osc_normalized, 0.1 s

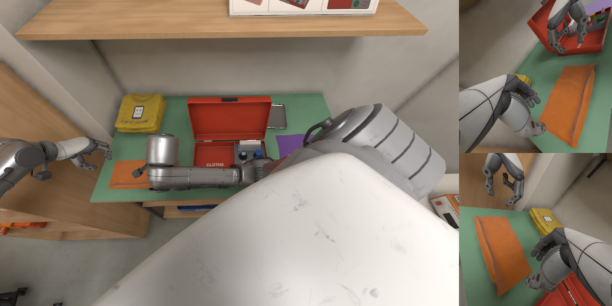R 501 -51 125, -1 1 -100, 100 -6 -1, 40, tips 14 23 134, 25 79 135, 7 79 136, -11 44 71. L 647 131 127, 1 0 -100, -28 96 0, 40, tips 14 -22 134, 26 -79 135, 7 -79 135, -11 -43 71. Base. Head -40 60. Camera 107 -42 711, 39 -32 -86, -64 -77 0

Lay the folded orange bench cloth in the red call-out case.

[0.022, 0.015, -0.010, -0.002, 0.001, 0.056, 0.23, 0.000, 0.000, 0.000, 0.000, 0.000, 0.000, 0.000, 0.000, 0.000, 0.000, 0.000, 0.000, -0.019, -0.007, -0.019, -0.001, 0.002, -0.056, 0.22, 0.000, 0.000, 0.000, 0.000, 0.000, 0.000, 0.000, 0.000, 0.000, 0.000, 0.000, 0.000, 0.000, 0.000, 0.000, 0.000, 0.000]
